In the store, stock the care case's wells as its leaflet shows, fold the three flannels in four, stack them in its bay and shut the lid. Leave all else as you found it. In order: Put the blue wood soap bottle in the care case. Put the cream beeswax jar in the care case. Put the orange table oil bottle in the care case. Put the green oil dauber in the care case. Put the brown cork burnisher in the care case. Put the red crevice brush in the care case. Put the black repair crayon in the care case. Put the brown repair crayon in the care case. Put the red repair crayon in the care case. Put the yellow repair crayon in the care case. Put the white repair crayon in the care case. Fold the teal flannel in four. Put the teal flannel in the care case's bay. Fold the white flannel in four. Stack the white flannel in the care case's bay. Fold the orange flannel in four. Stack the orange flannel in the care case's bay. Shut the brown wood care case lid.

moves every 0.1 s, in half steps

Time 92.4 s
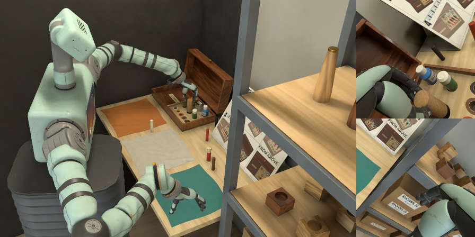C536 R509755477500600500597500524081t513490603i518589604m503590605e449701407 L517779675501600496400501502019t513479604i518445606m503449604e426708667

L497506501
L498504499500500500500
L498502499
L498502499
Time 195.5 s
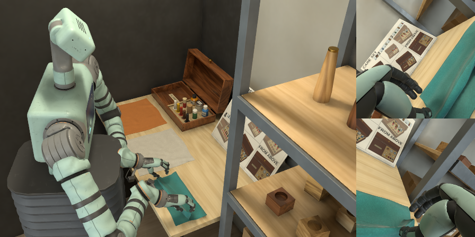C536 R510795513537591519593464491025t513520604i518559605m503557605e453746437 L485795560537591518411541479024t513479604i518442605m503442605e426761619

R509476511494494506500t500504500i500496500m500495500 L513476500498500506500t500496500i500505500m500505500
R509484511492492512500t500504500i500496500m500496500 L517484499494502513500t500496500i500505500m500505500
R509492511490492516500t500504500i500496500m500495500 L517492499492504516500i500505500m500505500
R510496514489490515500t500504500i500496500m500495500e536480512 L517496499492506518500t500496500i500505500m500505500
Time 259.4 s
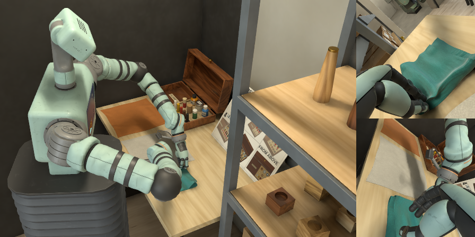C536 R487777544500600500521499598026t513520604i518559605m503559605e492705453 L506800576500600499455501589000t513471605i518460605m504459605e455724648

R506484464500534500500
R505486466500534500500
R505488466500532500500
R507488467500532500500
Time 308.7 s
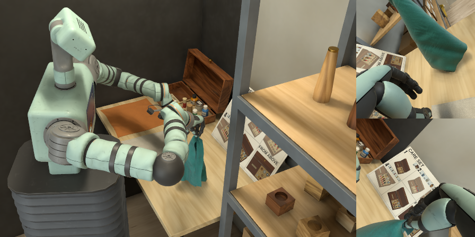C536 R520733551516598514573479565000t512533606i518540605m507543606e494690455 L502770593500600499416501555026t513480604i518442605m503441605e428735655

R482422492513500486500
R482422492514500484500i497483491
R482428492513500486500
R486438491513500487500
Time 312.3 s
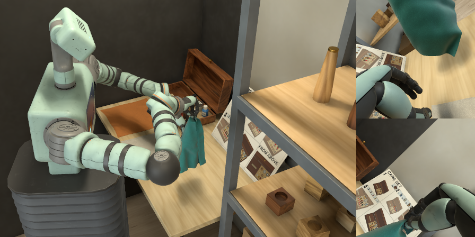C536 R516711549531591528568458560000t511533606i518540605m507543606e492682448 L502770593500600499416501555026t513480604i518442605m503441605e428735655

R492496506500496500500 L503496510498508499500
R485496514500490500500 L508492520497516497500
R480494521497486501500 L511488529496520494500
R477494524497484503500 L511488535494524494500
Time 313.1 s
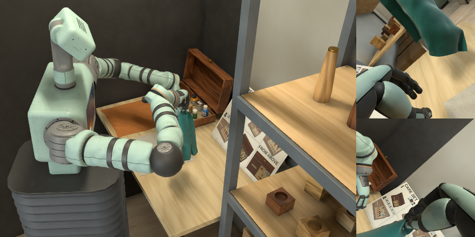C536 R507710559522593530554463575000t511534605i518539605m507543606e494680453 L508766606507599488440513579026t513480604i518442605m503441605e426726660

R471496524495482502500 L514484528489528494500
R471496524497480503500 L512484525489530494500
R469496523497480501500 L512482521489530494500
R469496523496482501500 L511482517487528494500
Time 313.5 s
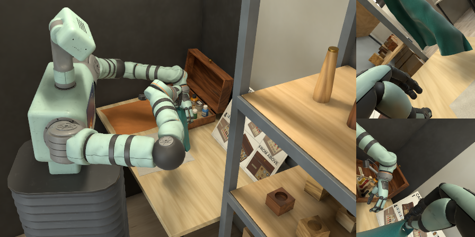C536 R500710565516594529543467584000t511534605i518539604m507543606e495678458 L511763612507597478460523589026t513480604i518442605m503441605e430726659

R469496523495482502500 L510484514487528494500
R469496523495482502500 L508484513487528495500
R469498523497482503500 L509484511487528495500
R471496522497482503500 L509482510489528496500
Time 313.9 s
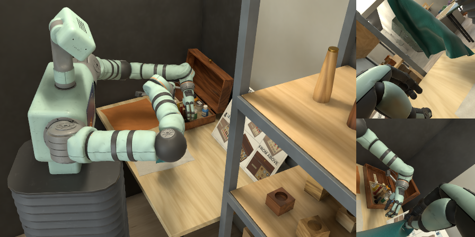C536 R494710570510596527532471590000t511534605i518539604m507544606e496676464 L514760615505594466481534592026t513480604i518442605m503441605e436727657

R472496520497482501500 L508484507489524496500
R475496517497484501500 L506486506491520497500
R480496514497488501500 L504488506492516497500
R486496510497492501500 L503490503494512498500
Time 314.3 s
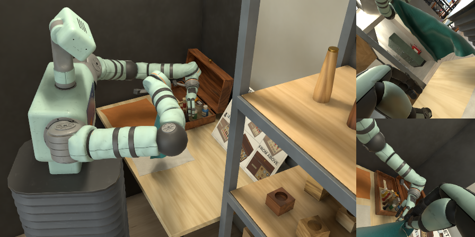C536 R489710575507596526523473594000t511534605i518539604m507544606e496675468 L515758617502591458495542591026t513480604i518442605m503441605e444725654

R490498503 L500494500498508499500
hold
L499496497
hold
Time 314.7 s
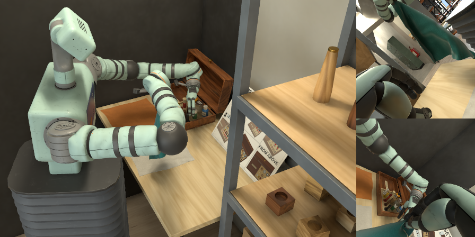C536 R489710575506596526522474594000t511534605i518539604m507544606e496675469 L516757617501591458498542591026t513480604i518442605m503441605e445725653

hold
hold
hold
hold
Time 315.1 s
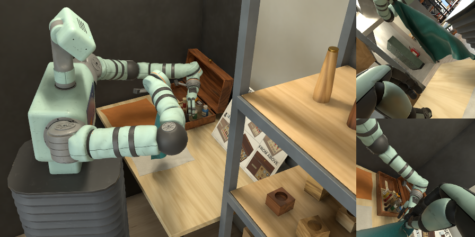C536 R489710575506596526522474594000t511534605i518539604m507544606e496675469 L516757617501591458498542591026t513480604i518442605m503441605e445725653

hold
hold
hold
hold
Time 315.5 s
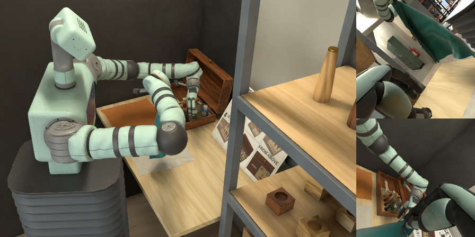C536 R489710575506596526522474594000t511534605i518539604m507544606e496675469 L516757617501591458498542591026t513480604i518442605m503441605e445725653

hold
hold
hold
hold
hold
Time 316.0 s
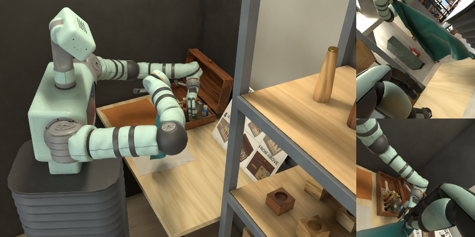C536 R489710575506596526522474594000t511534605i518539604m507544606e496675469 L516757617501591458498542591026t513480604i518442605m503441605e445725653

R499496496500496500500 L504496489503498503500t500503500i500496500m500497500
R501496492498490499500 L509496480508498509500t500509500i500491500m500491500
R504498489498486499500e498496493 L513496473509498511500t500514500i500486500m500486500
R505498487498484499500e498494489 L520496467511498512500
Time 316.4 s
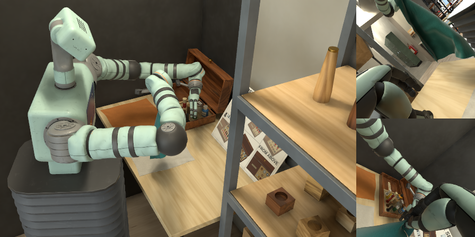C536 R489710574504597525516475595000t511534605i518539604m507544606e496674468 L518757613496592462494538592040t513487604i518434605m503434605e449724652

R506496487498482499500e499502491 L521496463514498515500i500493500
R506496487498482499500 L521496463514496515500
R505498487498482499500 L521498463514496515500
R505496487498482499500 L519496462514496515500
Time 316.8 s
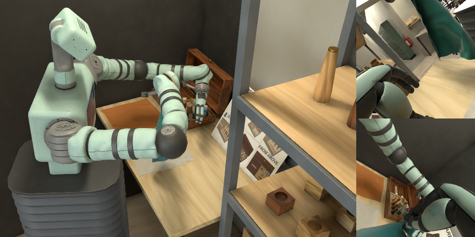C536 R491710571501597524503476597000t511534605i518539604m507544606e496675465 L523758606486595471488527596054t513494604i518427605m503427605e457722648

R505496487496482499500 L518498460511496517500
R505498487496482499500 L517498457511496517500
R505498487498482499500 L515500456511496517500
R505496487497482501500 L511500455509494516500
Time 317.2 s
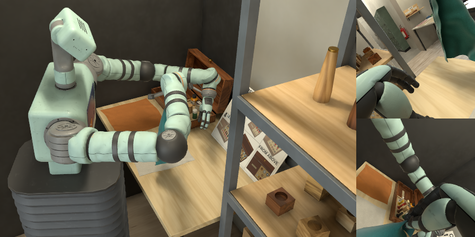C536 R493710569499598522489478597000t510534605i518538604m507544606e496678464 L526758597474594479483517597054t513494604i518427605m503427605e465719641

R505498487496482501500 L510502453509494516500
R504496489498480499500 L507504454509494518500
R506496489498480499500 L505504453507492517500
R506498487498482499500 L505504453507492517500
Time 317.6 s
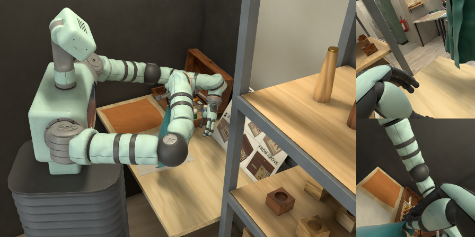C536 R494710566495598519475480595000t510534605i518538604m507544606e497682465 L528760587462591483476508597054t513494604i518427605m503427605e471718634

R504498489498484499500 L503504459506494515500
R501496490498486499500 L501504465504494512500
R501496492498490499500 L501502471505496510500
R500498494498492499500 L499500478504498508500
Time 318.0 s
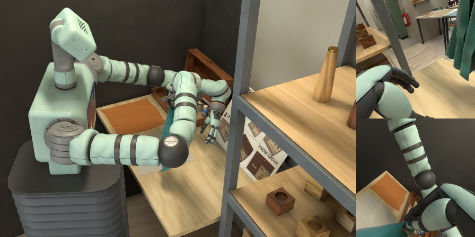C536 R495710564494598517465482592000t510534605i518538604m507544606e497684466 L529761580453587485472501596054t513494604i518427605m503427605e475718628

L498498489501498503500
L498498495
hold
L498496499
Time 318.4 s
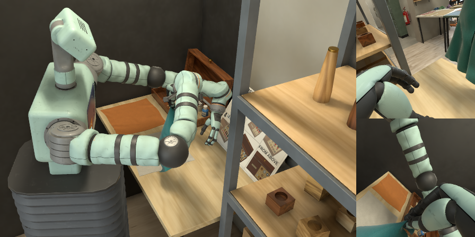C536 R495710564494598517463482591000t510534605i518538604m507544606e497684466 L529761578452587485471500596054t513494604i518427605m503427605e476718627

hold
hold
hold
hold
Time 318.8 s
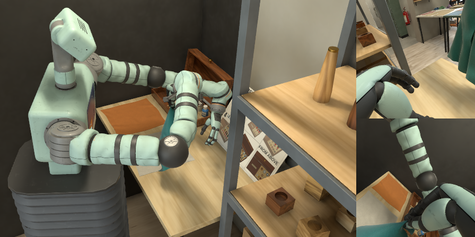C536 R496710564494598517463482591000t510534605i518538604m507544606e497684466 L530761578452587485471500596054t513494604i518427605m503427605e476718627

hold
hold
hold
hold
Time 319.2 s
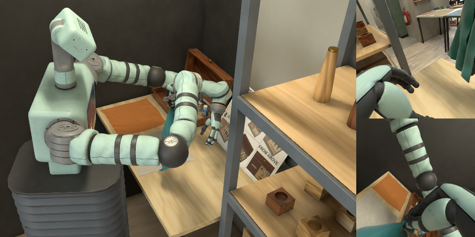C536 R495710564494598516463482591000t510534605i518538604m507544606e497684466 L529761578452587485471500596054t513494604i518427605m503427605e476718627

hold
hold
hold
hold
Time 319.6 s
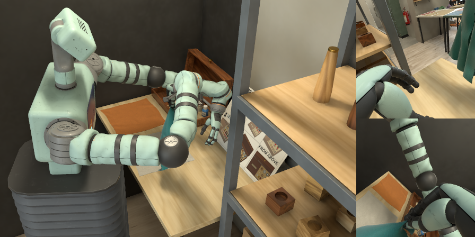C536 R496710564494598517463482591000t510534605i518538604m507544606e497684466 L529761578452587485471500596054t513494604i518427605m503427605e476718627

hold
hold
hold
hold
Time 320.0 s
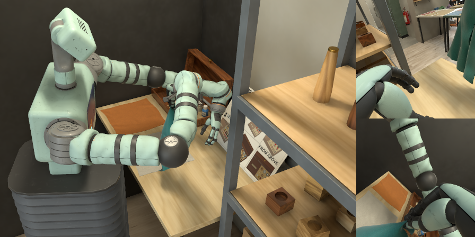C536 R495710564494598516463482591000t510534605i518538604m507544606e497684466 L529761578452587485471500596054t513494604i518427605m503427605e476718627

hold
hold
hold
hold
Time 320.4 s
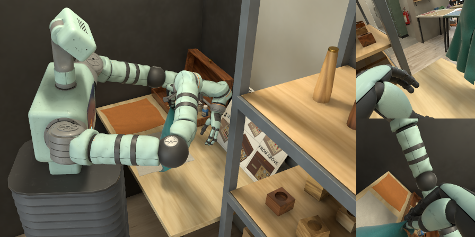C536 R495710564494598516463482591000t510534605i518538604m507544606e497684466 L529761578452587485471500596054t513494604i518427605m503427605e476718627

hold
hold
hold
L491496508499492502500
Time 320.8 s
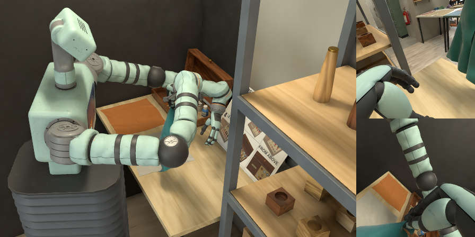C536 R496710564494598517463482591000t510534605i518538604m507544606e497684466 L529761578452586485470500595054t513494604i518427605m503427605e476718627

L486494516499484504500
L482490523496480505500
L480490529494476506500
L476492534494472506500
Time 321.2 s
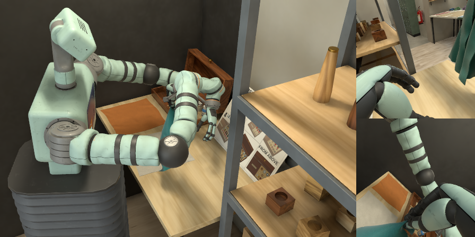C536 R495710564494598517463482591000t510534605i518538604m507544606e497684466 L526760584452584474454501589054t513494604i518427605m503427605e469719636

L476492534496470507500
L476492534496470507500
L474490531494470506500
L475490525493470508500
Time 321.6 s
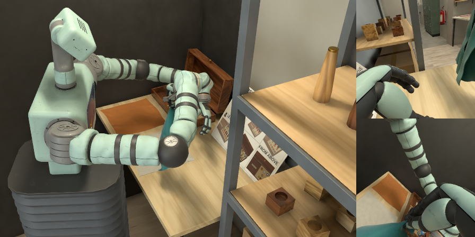C536 R495710564494598517463482591000t510534605i518538604m507544606e497684466 L521759591456580460435502576054t513494604i518427605m503427605e458721647

L476492521493470508500
L476494515494470506500
L476494509492470504500
L475494504492470504500
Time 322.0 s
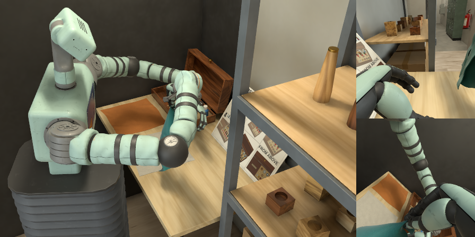C536 R495710564494598516463482591000t510534605i518538604m507544606e497684466 L516758594463576446419502558054t513494604i518427605m503427605e447721655

L475496500492470506500
L474496495492470504500
L475498494490470503500
L474498489490470503500e458490519
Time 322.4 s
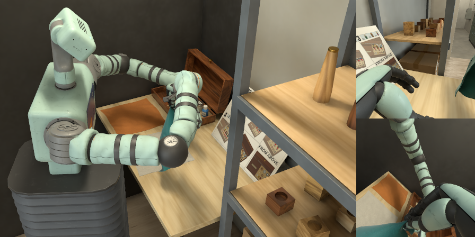C536 R495710564494598516463482591000t510534605i518538604m507544606e497684466 L511757593475571434407503538054t513494604i518427605m503427605e436721660

L475496487490470503500
L475496485491470501500
L474498483491470501500
L474498483490470503500
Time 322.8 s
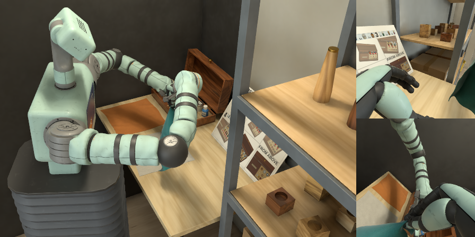C536 R495710564494598516463482591000t510534605i518538604m507544606e497684466 L506757590491566426401503515054t513494604i518427605m503427605e427716665

L474498483490470503500
L473498480491472501500
L474496478491472501500
L479496482491472501500
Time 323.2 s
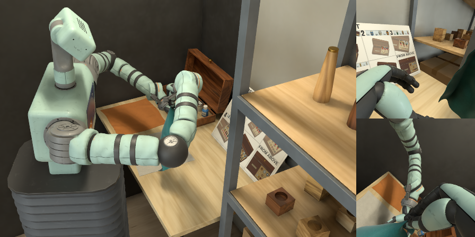C536 R496710564494598516463482591000t510534605i518538604m507544606e497684466 L502757586506561421400501493054t513494604i518427605m503427605e420719665

L481496487491474501500
L485498489494482500500
L490498492497486501500
hold
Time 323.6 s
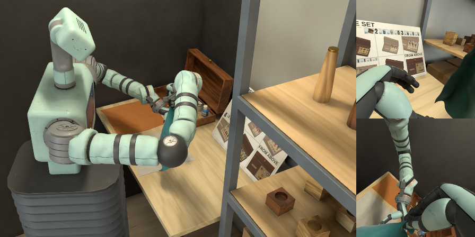C536 R495710564494598516463482591000t510534605i518538604m507544606e497684466 L499757584516558420402500480054t513494604i518427605m503427605e410732659

hold
L497498497
hold
hold
hold
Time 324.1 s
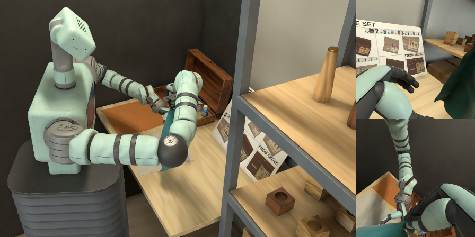C536 R495710564494598516463482591000t510534605i518538604m507544606e497684466 L499757584516558420402500480054t513494604i518427605m503427605e410733659

hold
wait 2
L503498491t500495500i500505500m500505500
L506502481
L510504476t500498500i500501500m500501500
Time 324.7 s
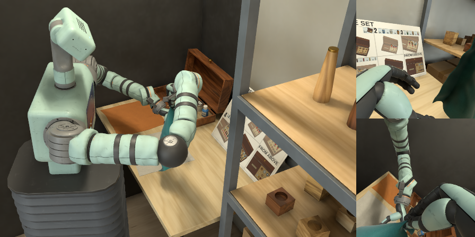C536 R495710564494598516463482591000t510534605i518538604m507544606e497684466 L500758582516558420402500480048t513492604i518431605m503430605e411735657

L512504472t500491500i500504500m500502500
L513504468498498499500t500498500i500501500
L513506468t500493500i500505500m500503500
L512506470t500502500i499500500m500501500
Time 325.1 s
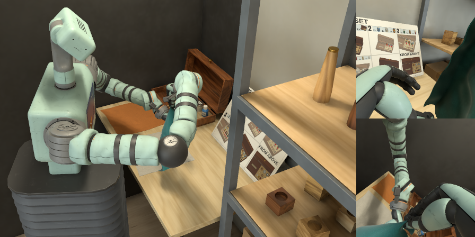C536 R496710564494598516463482591000t510534605i518538604m507544606e497684466 L503759576517557420402500479041t513487604i518433605m503432605e414741652

L511504474i500499500
L509502480
L506500483i500499500
hold
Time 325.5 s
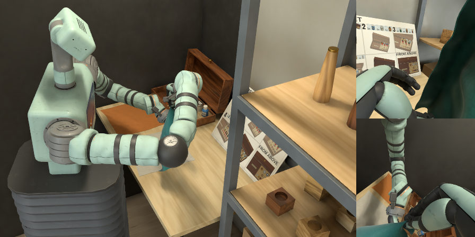C536 R495710564494598516463482591000t510534605i518538604m507544606e497684466 L506761572517557420402500479043t513488604i518432605m503433605e418745648

hold
hold
Lt500495500i500505500m500505500
hold
Lt500495500i500505500m500505500
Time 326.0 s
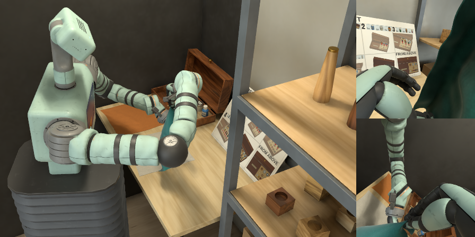C536 R495710564494598516463482591000t510534605i518538604m507544606e497684466 L506761571517557420402500479037t513486604i517435605m503436605e418745647

Lt500496500i500505500m500505500
Lt500496500i500505500m500505500
Lt500496500i500505500m500505500
Lt500496500i500505500m500505500
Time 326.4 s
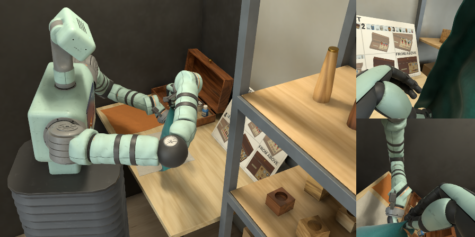C536 R495710564494598516463482591000t510534605i518538604m507544606e497684466 L506761571517557420402500479027t513481604i517441605m503442605e418745648

Lt500496500i500505500m500505500
Lt500496500i500506500m500505500
Lt500496500i500506500m500505500
Lt500496500i500506500m500505500
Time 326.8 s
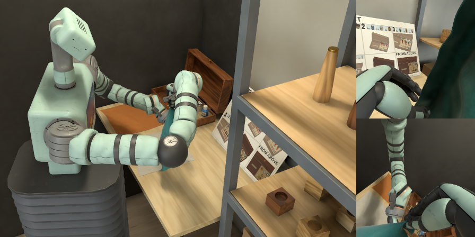C536 R495710564494598516463482591000t510534605i518538604m507544606e497684466 L506761571517557420402500479017t513477605i517448606m503447605e418745648

Lt500496500i500506500m500505500
Lt500495500i500506500m500505500
Lt500495500i500506500m500505500
Lt500495500i500506500m500506500
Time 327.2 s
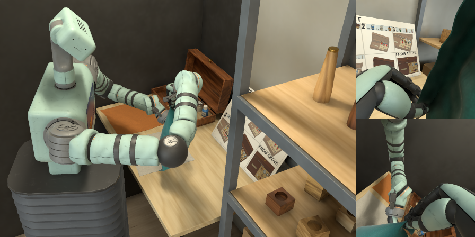C536 R495710564494598516463482591000t510534605i518538604m507544606e497684466 L506761571517557420402500479005t513472605i517454606m503453606e418745648

Lt500495500m500505500
Lt500495500i500505499m500506500
Lt499494500i500505499m500506500
Lt500493499m500505499
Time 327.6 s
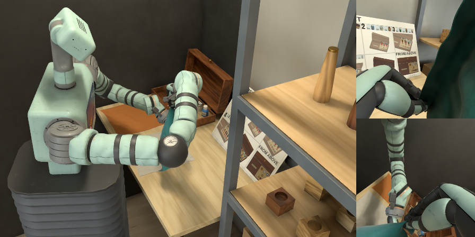C536 R495710564494598516463482591000t510534605i518538604m507544606e497684466 L506761571517557420402500479000t513470606i518457606m503458607e418745648

Lt500491498i500506498m500504498
Lt501480492i498513494m501508495
Lt503471487i497519491m501511494
Lt503468484i496520489m501511494
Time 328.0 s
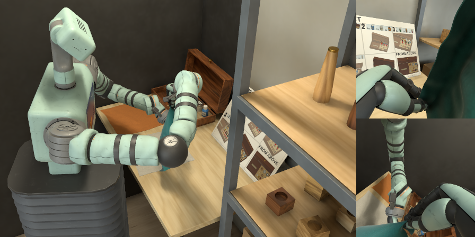C536 R495710564494598516463482591000t510534605i518538604m507544606e497684466 L506761571517557420402500479000t513468605i520459605m504461605e418745648

Lt503470485i495519490m501510494
hold
Li496520489
hold
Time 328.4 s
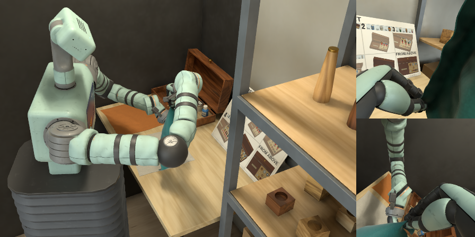C536 R495710564494598516463482591000t510534605i518538604m507544606e497684466 L506761571517557420402500479000t513468605i518459605m503462605e418745648

hold
hold
hold
hold
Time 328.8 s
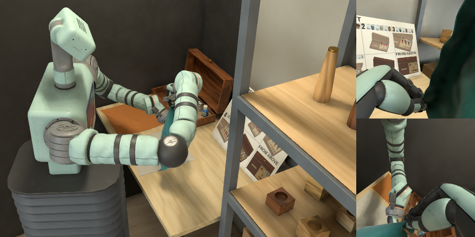C536 R495710564494598516463482591000t510534605i518538604m507544606e497684466 L506761571517557420402500479000t513467605i519459605m503462605e418745648

hold
hold
hold
hold
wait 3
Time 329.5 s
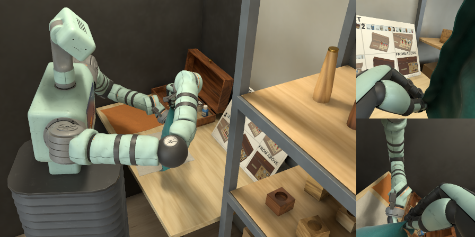C536 R495710564494598516463482591000t510534605i518538604m507544606e497684466 L506761571517557420402500479000t513467605i519459605m503462605e418745648

hold
hold
hold
hold
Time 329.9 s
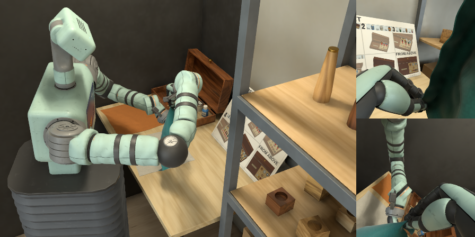C536 R495710564494598516463482591000t510534605i518538604m507544606e497684466 L506761571517557420402500479000t513467605i519459605m503462605e418745648

hold
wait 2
L494492504
L491488514
L487484521
